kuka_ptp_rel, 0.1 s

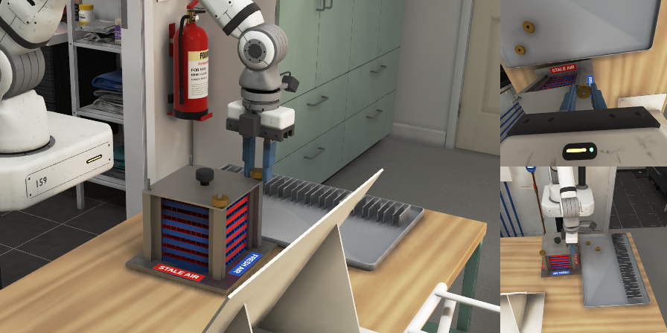R joints -7 31 103 0 46 -80, 584 68 157, -1 0 -100, 100 -5 -1, 26. Torso joints 599. Base. Camera 1181 -1059 643, -45 82 -35, 87 49 3

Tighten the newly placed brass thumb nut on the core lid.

PTP_REL {A1 0.07, A2 0.05, A3 -0.06, A4 0.25, A5 0.02, A6 11.95}
GRIP(21.5)
